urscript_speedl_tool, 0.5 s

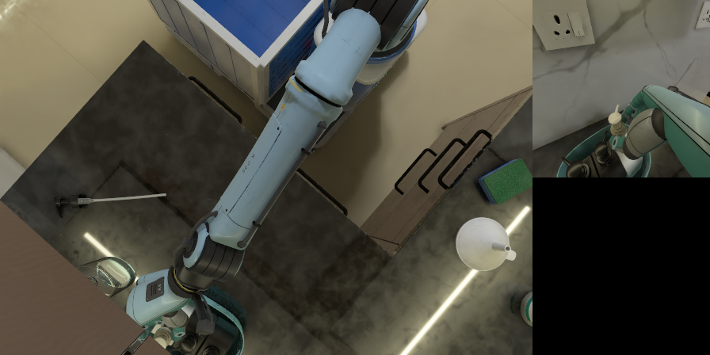R -187 990 -238, 5 79 -61, -99 -1 -10, 14, tips 18 35 148, 18 80 149, 8 54 75, -12 51 66, -26 50 61. Camera 1161, 0 100 5, 100 0 0

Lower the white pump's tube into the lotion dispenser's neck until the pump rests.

speedl(in_tool([-0.016, -0.002, 0.020, 0.00, -0.03, 0.00]), a=5)
rq_move(255)
set_thumb([0.000, 0.000, 0.000])
set_index([0.000, 0.000, 0.000])
set_middle([0.000, 0.000, 0.000])
set_ring([0.000, 0.000, 0.000])
set_little([0.000, 0.000, 0.000])
